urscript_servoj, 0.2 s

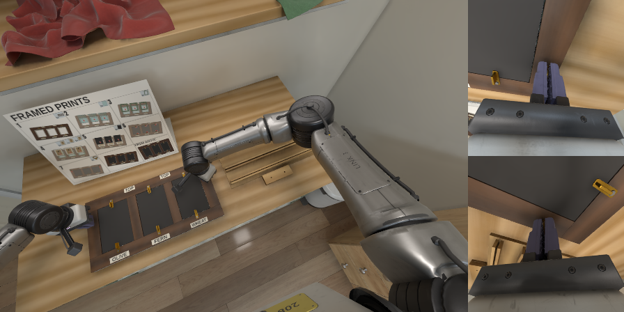R joints 74 13 -105 93 73 -73 135, 454 14 866, 0 0 -100, 77 63 0, 3. L joints 53 71 -80 102 72 -68 -140, 432 436 863, 0 0 -100, -12 99 0, 3. Torso joints 475. Base. Head -20 66. Camera 216 -20 1521, 38 -14 -91, -34 -94 0
servoj([1.2920, 0.2275, -1.8323, 1.6215, 1.2687, -1.2731, 2.3623]) # right
rq_move(246) # right
servoj([0.9230, 1.2307, -1.3946, 1.7774, 1.2633, -1.1883, -2.4378]) # left
rq_move(246) # left
set_torso([0.475])
set_base([0.000, 0.000, 0.0000])
set_head([-0.3481, 1.1511])

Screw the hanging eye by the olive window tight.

servoj([1.2566, 0.2348, -1.7867, 1.6186, 1.2399, -1.3098, 2.8101]) # right
rq_move(173) # right
servoj([0.9619, 1.2313, -1.4433, 1.7715, 1.2746, -1.1743, -2.9005]) # left
rq_move(173) # left
